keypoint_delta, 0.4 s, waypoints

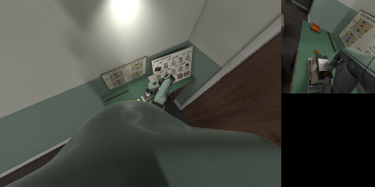R 111 893 471, -3 100 1, -100 -3 9, 9, tips 22 36 128, 24 75 131, 8 54 76, -14 52 68. Camera 965, 0 89 45, 100 0 0

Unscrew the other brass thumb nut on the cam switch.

R500501499503499481506500521t500495500i499504500m500500500r500500500
